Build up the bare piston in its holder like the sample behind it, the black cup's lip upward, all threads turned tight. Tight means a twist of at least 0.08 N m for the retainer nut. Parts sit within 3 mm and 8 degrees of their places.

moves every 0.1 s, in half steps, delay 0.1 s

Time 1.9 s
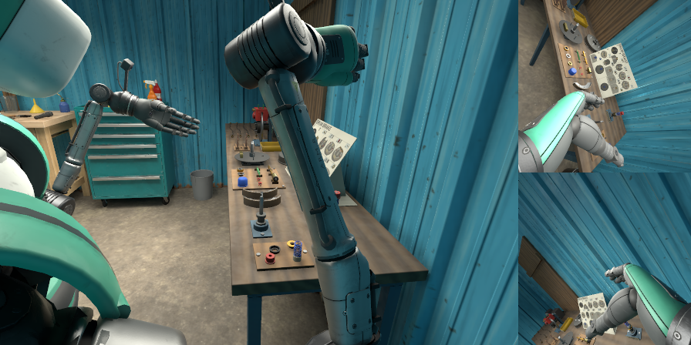C520 R524496369493517598597479511096t515488623i521606624m504606625r487607622l472604602e525570288 L450532444590515459468458415095t515512623i521394624m504394625r487393622l472396602e367587405

hold
Lm500502500
Li498500500m500519499r500511501l500502501
Li496500500m500544485r500542494l502524507
Li495500500m502554462r502563467l506554496
Lm502539457r503549448l507560468
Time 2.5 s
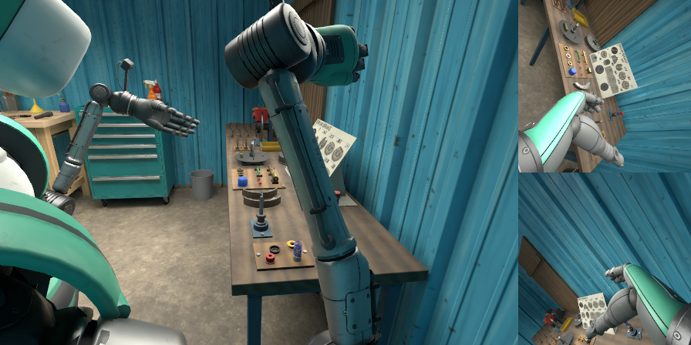C520 R524496369493517598597479511096t515488623i521606624m504606625r487607622l472604602e525570288 L450532444590515459468458415090t515512623i519395624m504418622r487412622l472404606e367587405

Li498500500m502516471l504536455
Ll501509466
Lm500501494l500499488
Lm500500495r500499495l501500495
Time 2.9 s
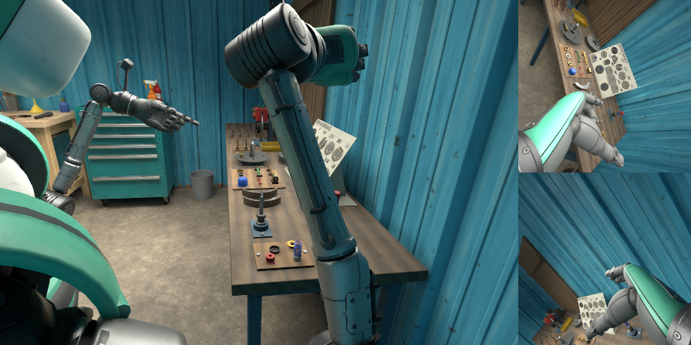C520 R524496369493517598597479511096t515488623i521606624m504606625r487607622l472604602e525570288 L450532444590515459468458415071t515512623i515395624m506457579r490461571l478462565e367587405

Rm500498500 Ll501499497
Ri498500500m500481499r500489501l500498501 Lr500500498l501500498
Ri496500500m500456485r500458494l502476507 Lr500500499l500500499
Ri495500500m502446462r502437467l506446496 Ll500500499
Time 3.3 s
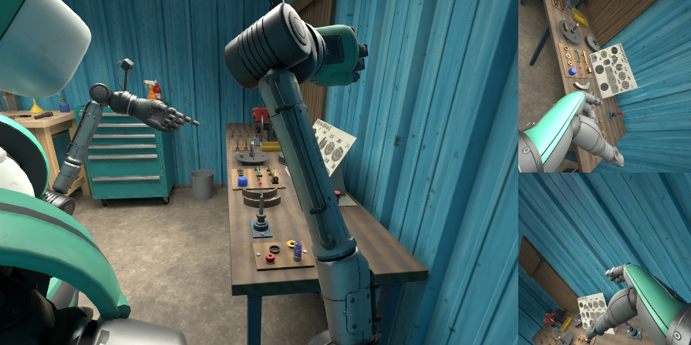C520 R524496369493517598597479511096t515488623i521606624m504600625r487604622l472604603e525570288 L450532444590515459468458415071t515512623i515394624m506457574r490460567l479461560e367587405

Rm502461457r503452448l507440467
Ri498500500m502484471l504464455
Rl501491466
Rm500499494l500501486
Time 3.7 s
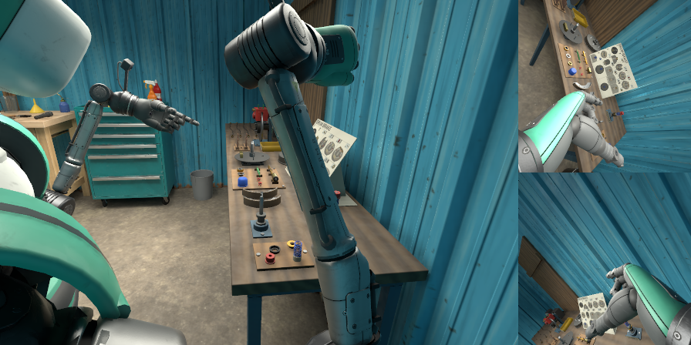C520 R524496369493517598597479511071t515488623i516604624m506544581r490540574l479538575e525570288 L450532444590515459468458415071t515512623i515394624m506457574r490460566l479461560e367587405

Rm500500495r500500495l501501494
L508508494501500501500t500494502i500505502
Rr500500498 L523522483507500504500t500489502i500511502
Rr500500499 L543540474510502507500t500489501i500511501
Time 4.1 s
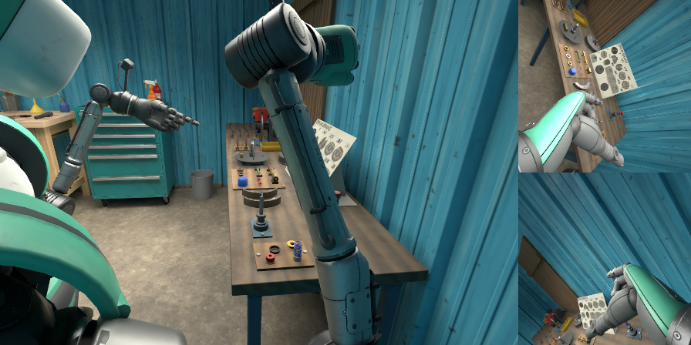C520 R524496369493517598597479511072t515488623i515606624m506543574r490540567l479539560e525570288 L450533443590515459469459415069t515511623i515396624m506457574r490460566l479461560e367587405

L558554464513502509500t500489500i500512500
L565562459517502511500t500491499i500510499
L566564458517502511500t500490500i500511500
R499498499 L566562458517502511500t500489500i500511500
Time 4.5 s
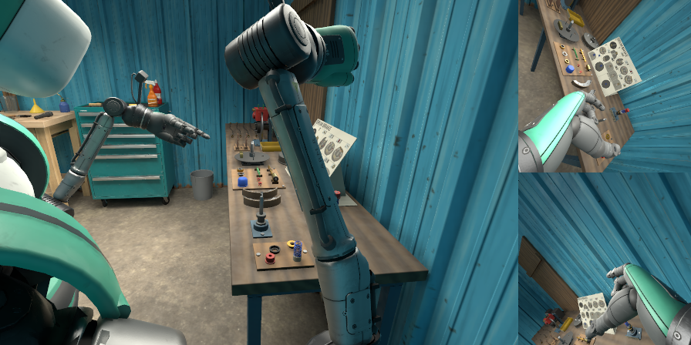C520 R524496369493518598597479511072t515488623i515606624m506543574r490540566l479539559e525570287 L462544436588525460470465411046t515496625i515412625m506457574r490460566l479461560e367591402

L566564458517502511500t500490500i500505500
L566564458517502511500t500497500i500504500
L566564458516502512500t500498500
L566562458516502512500t500501500i500501500
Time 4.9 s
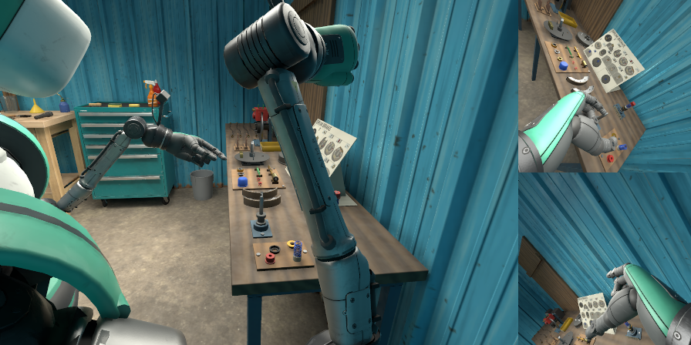C520 R524496369493518598597479511072t515488623i515606624m506543574r490540566l479539559e525570288 L476558428585537463471475408030t515485625i515422625m506457574r490460566l479461560e369593399

L566562458517502511500t500491499i500509499m500500499r500499499l500500499
L565562459520504513500t500498500i500501500m500499500r500499500l500499500
L562558462525504515500t500493499i500506499m500500499l500500499
L561562469522502515500t500502500i500496500m500500501r500500501l500500501
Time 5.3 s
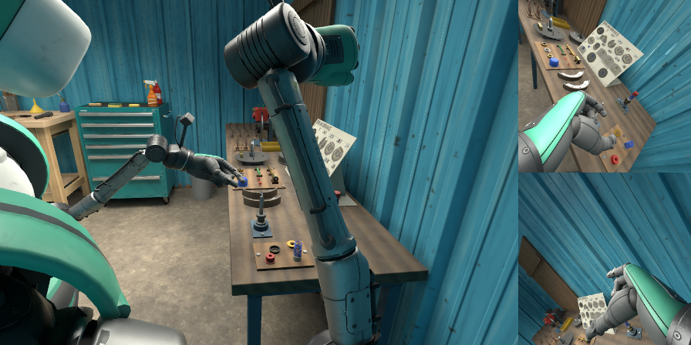C520 R524496369493518598597479511072t515488623i515606624m506543574r490540566l479539559e525570288 L490572419581549467471484406023t515480624i515427625m506456573r490459565l479461559e375596398

L564568475517502511500
L567572483514502508500
L567574489512502508500
L564572496510500507500
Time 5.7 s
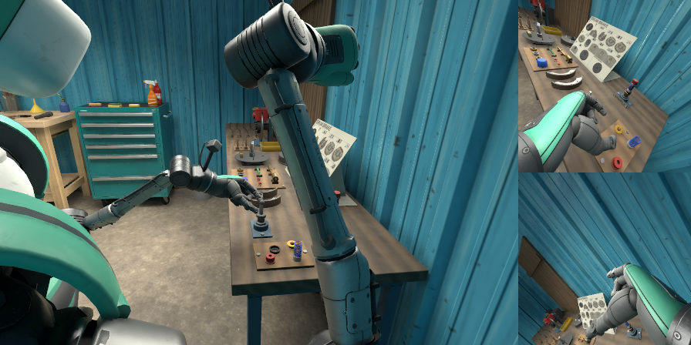C520 R524496369493518598597479511072t515488623i515606624m506543574r490540566l479539559e525570288 L504587414575560473470495405026t515482624i515424625m506457574r490459566l479461560e385598396

L555566502512500508500
L543552504510500507500
L528534504507500504500
L514516502
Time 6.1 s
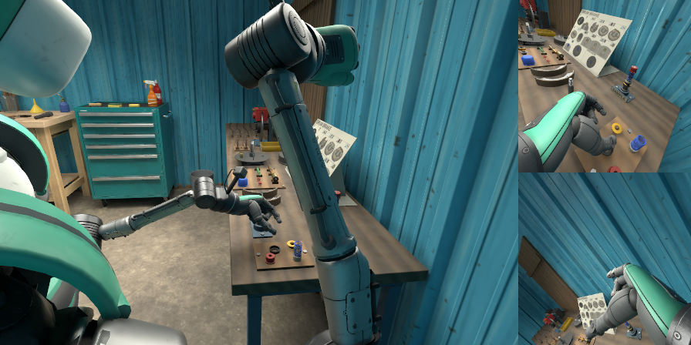C520 R524496369493518598597479511072t515488623i515606624m506543574r490540566l479539559e525570288 L516601414572566477469501405027t515482624i515424625m506457574r490459566l479461560e393600393

hold
L500500500500500500500
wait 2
L500502500t500499500
L508512500i500501500
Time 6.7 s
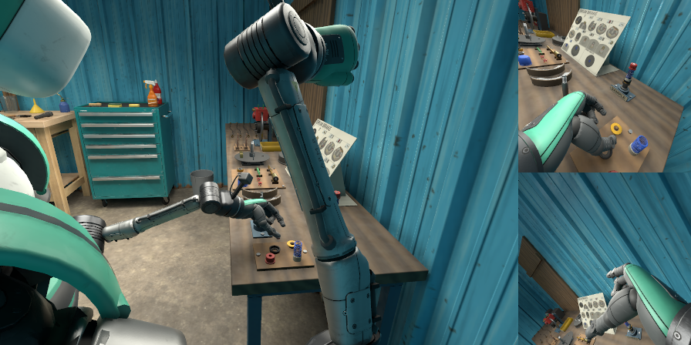C520 R524496369493517598597479511072t515488623i515606624m506543574r490540566l479539559e525570288 L518603415571567478469502405027t515482624i515424625m506457574r490459566l479461560e395600392

L520524496t500491499i500507499m500500499r500500499l500500499
L524530495t500498500i500501500m501500500r500501500
L524530495t500497500i500503500m501500500e515500495
L521528495t501487497i501513498m500500498r500500498l501500498
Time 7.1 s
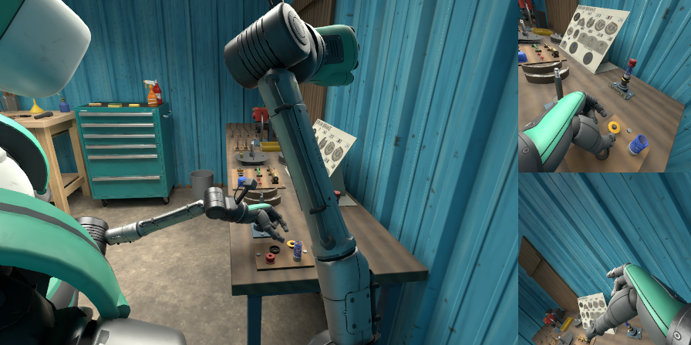C520 R524496369493518598597479511072t515488623i515606624m506543574r490540566l479539559e525570288 L521607414571567478469502405019t515477624i515427625m506457574r490460566l478461559e397601391

L518524495t500499500i500501500m499500500r500499500l501500500
L514520494t499505501i499496501l500500501
L513512495t499509502r500500501
hold
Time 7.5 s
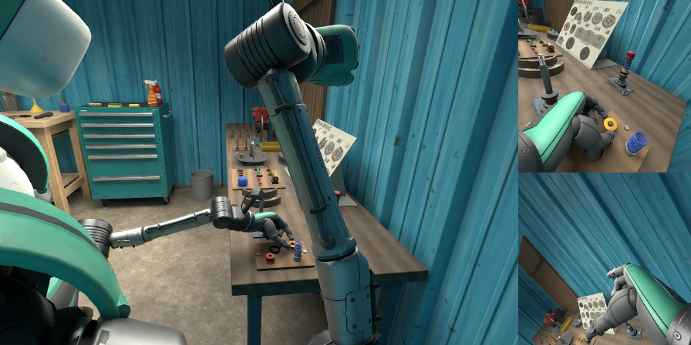C520 R524496369493517598597479511072t515488623i515606624m506543574r490540566l479539559e525570288 L526613413571567478469502405016t515475624i516430625m506457574r490460566l479461559e400601389

hold
hold
Lt499495500i500505500
L500502500
Lt499494500i500505500
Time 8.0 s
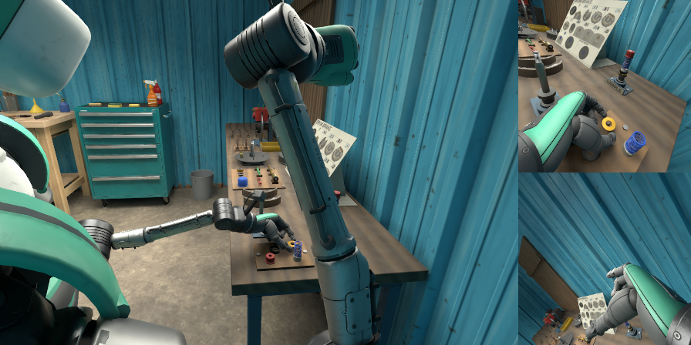C520 R524496369493517598597479511072t515488623i515606624m506543574r490540566l479539559e525570288 L526613413571567478469502405019t516477625i515428625m506457574r490460566l478461560e401601389

Lt499495500i500505500
L500502500t498495500i500505500
Lt498498499i500502499
Lt499494498i501506498m500500498r500500498l501500499
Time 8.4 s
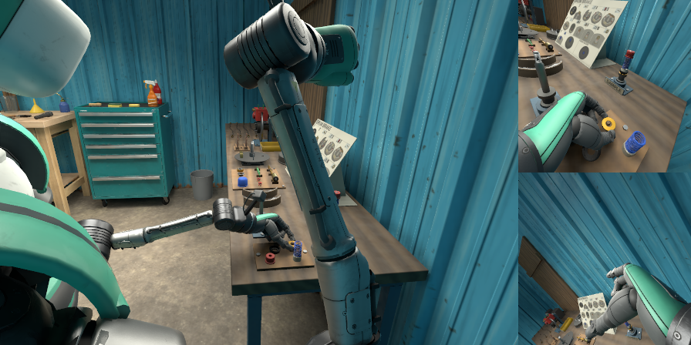C520 R524496369493517598597479511072t515488623i515606624m506543574r490540566l479539559e525570288 L526613413571567478469502405013t517473625i515432626m506457574r490460566l478461560e401601389

Lm500500497r500500497l501500497
Lm500500497
Lm500500497r500500497l500500497
L500490500
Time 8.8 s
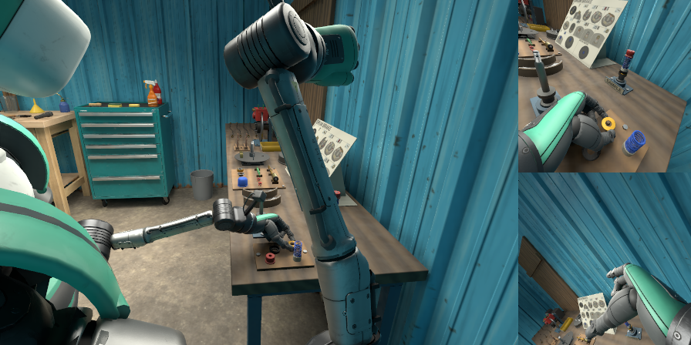C520 R524496369493517598597479511072t515488623i515606624m506543574r490540566l479539559e525570288 L526613413571567478469502405012t517472624i516433625m506456571r491460563l479461557e401601389

L500470500m500500497r500500497l500499498
L499450504i500505499m500500497r499499498
L493442510t500496499i500504499m500500498
L484434518m500499500
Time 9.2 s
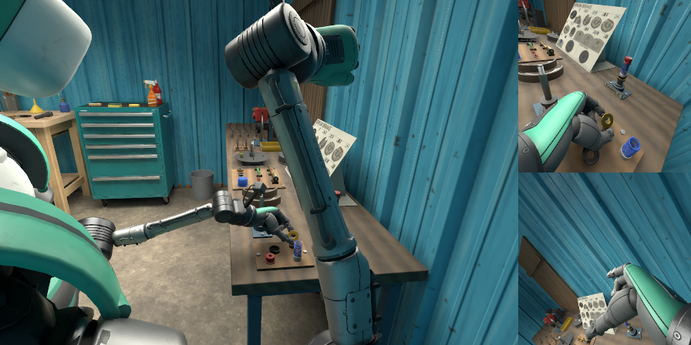C520 R524496369493517598597479511072t515488623i515606624m506543574r490540566l479539559e525570288 L526607413571567478469502405006t516468623i516437624m506456567r490459560l479460554e402601390

L473422527m500500501e493478534
L473428527t499499501i499501501m500500507r500501506l500501505e493478534
L486462515
Lt500498501i500502501m500500505
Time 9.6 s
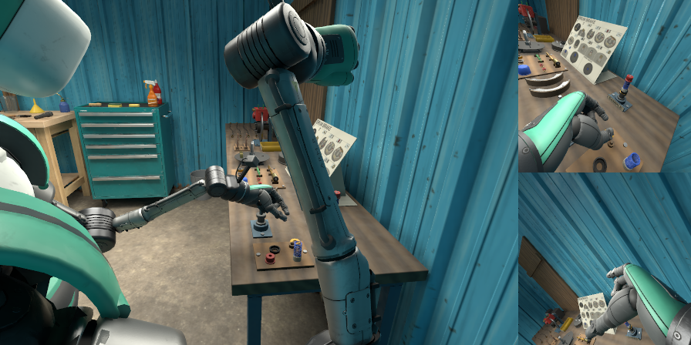C520 R524496369493517598597479511072t515488623i515606624m506543574r490540566l479539559e525570288 L521592418571567479469502405005t515468624i515437625m506457571r490460563l478461557e401597396

L501500499t500496500i501504500
Lt500495500i501505500
Lt500495500i501505500
Lt500496500i500505500
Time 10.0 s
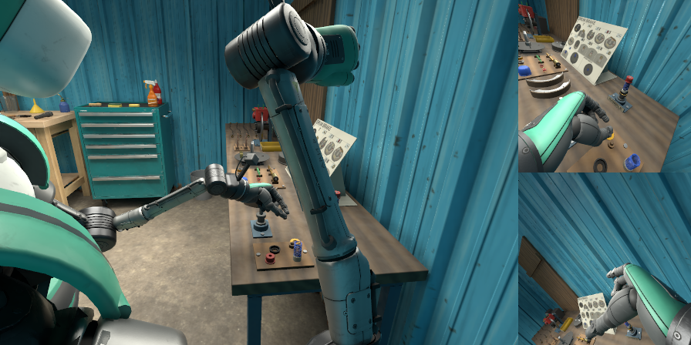C520 R524496369493517598597479511072t515488623i515606624m506543574r490540566l479539559e525570288 L521592418571567478469502405000t515463624i516441626m506457574r490460566l478461559e401597396

Lt500496500i500505500
Lt500496500i500505500
Lt500500501i500499501
Lt499514503i498483503
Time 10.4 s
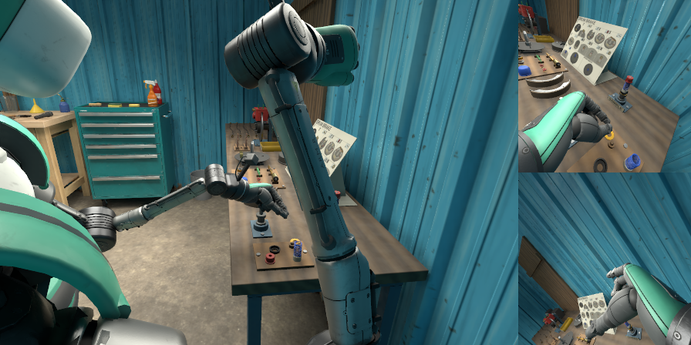C520 R524496369493517598597479511072t515488623i515606624m506543574r490540566l479539559e525570288 L521592418571567478469502405000t515459625i516446626m506457574r490460566l478461559e401597396

Lt499532502i497464501
Lt500543499i499461499
Lt501532497i500467495
Lt501523496i502482496
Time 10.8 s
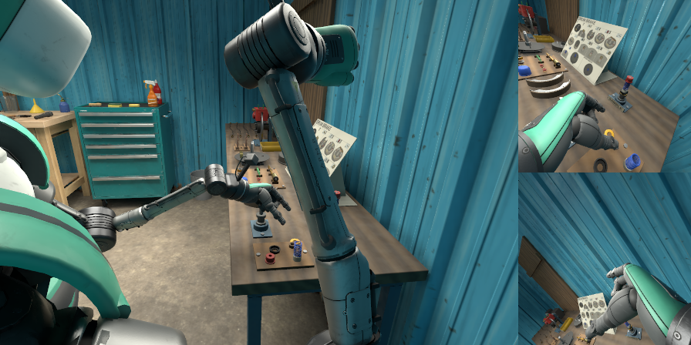C520 R524496369493517598597479511072t515488623i515606624m506543574r490540566l479539559e525570288 L521592418571567478469502405049t515496627i514407627m506457574r490460566l478461559e401597396

Li501492498
hold
hold
hold
L507504495504512504500t500494501i500502500
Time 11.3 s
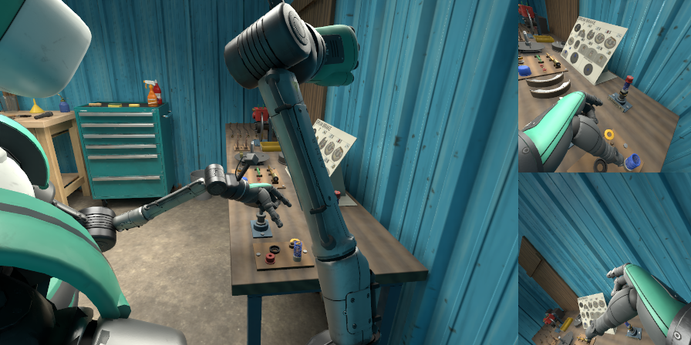C520 R524496369493517598597479511072t515488623i515606624m506543574r490540566l479539559e525570288 L521592418571567478469502405070t515512623i515395624m506457574r490460566l478461559e401597396

L514510488509526508500t500489501i500507501
L518512487512532511500t500486500i500511501
L518514487513532512500t500488496i500508500
L516514488513534512500t500489490i500506498
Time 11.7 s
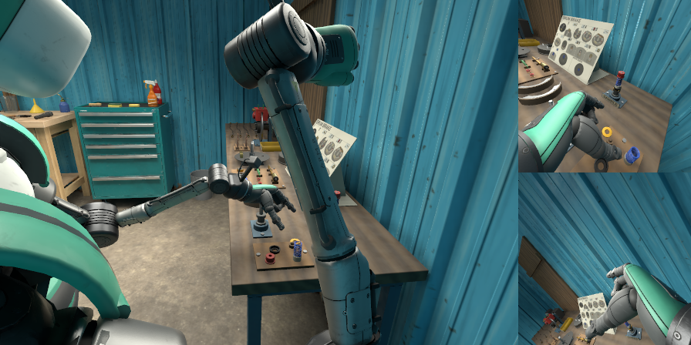C520 R524496369493517598597479511072t515488623i515606624m506543574r490540566l479539559e525570288 L523594416564572472455505411054t516501624i515405627m506457574r490460566l478461559e402594399

L515514489512534511500t500488484i500508490
L514514494512534511500t500492488i500510483
L513516495512534511500t500495492i501510484
L513514498512532511500t500498498i500499502
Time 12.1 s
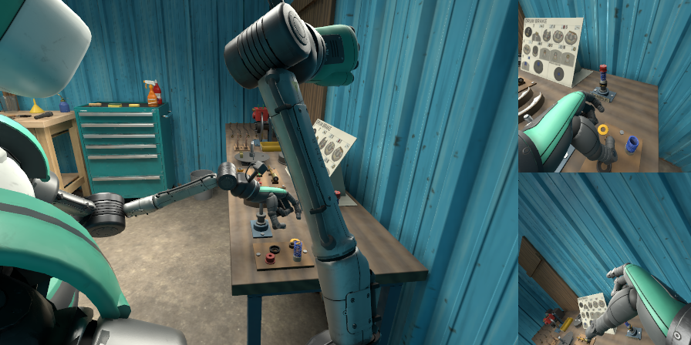C520 R524496369493517598597479511072t515488623i515606624m506543574r490540566l479539559e525570288 L526598413549580465434508425032t516485609i515419616m506457574r490460566l478461559e405589404

L513514501512532511500t500495498i500502501m500500497r500499498l501500498
L513516504513534512500t500499499i500499499m500499500r500499500l501500500
L512516505513534512500t500497499i500503495m500500499r500500499l501500500
L510516507512534511500i500502498m500500498r500500497l500500498
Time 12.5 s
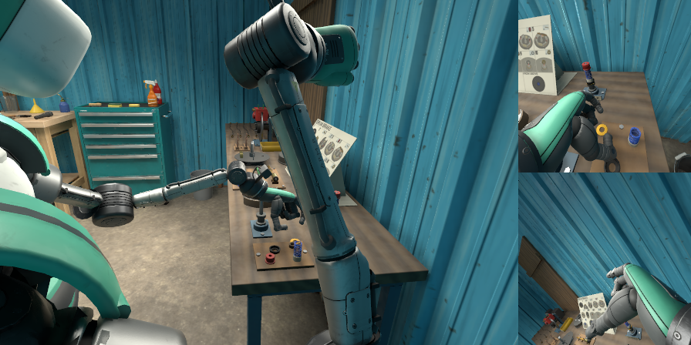C520 R524496369493517598597479511072t515488623i515606624m506543574r490540566l479539559e525570288 L529602414533587463417507445026t516481606i516422612m506456573r490460565l479461558e410583406

L509518511512532511500m500500497r500500497
L508518512515532511500m500500497r500500497l500500498
L506518514515532511500m500500497r500499497l500499498
L506516511510528509500i500500499m500500497l500499498
